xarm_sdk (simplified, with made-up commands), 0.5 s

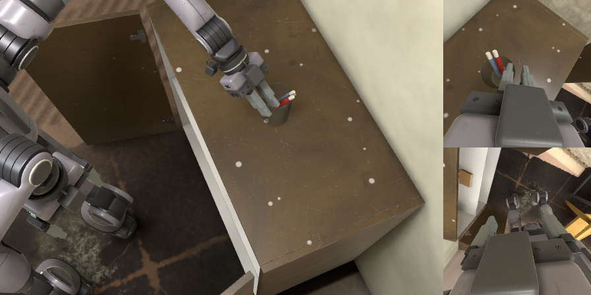R 335 66 1076, 0 0 -100, 0 -100 0, 94. L 497 479 897, 70 -11 -70, -16 -99 -1, 20. Camera 698 26 1840, -24 31 -92, 86 50 -5
right.set_servo_cartesian([334.8, 65.8, 1076.2, -179.9, 0.0, 0.0])
right.set_gripper_position(850)
left.set_servo_cartesian([496.7, 479.3, 897.4, -179.5, -45.5, -9.4])
left.set_gripper_position(181)

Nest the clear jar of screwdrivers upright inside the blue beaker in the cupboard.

left.set_servo_cartesian([495.5, 486.3, 897.8, -179.6, -45.2, -9.4])
left.set_gripper_position(54)
